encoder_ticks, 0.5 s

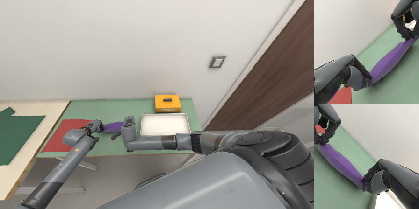R joints 23 17 -67 88 -18 -74 84, 514 21 66, 14 -4 -99, 98 -10 14, 0, tips 16 41 123, 24 53 125, 6 52 124, -14 43 56. L joints 8 43 -37 99 22 -36 22, 563 212 65, 14 -3 -99, -91 39 -14, 0, tips 16 -37 125, 24 -51 125, 6 -51 125, -14 -42 56. Torso joints 769. Base. Camera 121 -27 738, 59 -23 -78, -36 -93 0
2310,2237,1290,3051,1844,1207,2999,0,16,41,123,24,53,125,6,52,124,-14,43,56,2137,2541,1621,3173,2299,1642,2301,0,16,-37,125,24,-51,125,6,-51,125,-14,-42,56,769,0,0,2048

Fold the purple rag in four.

2257,2217,1170,2971,1616,1197,3178,0,21,70,109,23,36,117,6,40,117,-13,42,56,1944,2459,1703,3150,2110,1876,2287,0,21,-72,109,23,-33,117,6,-36,116,-13,-42,57,770,0,0,2048
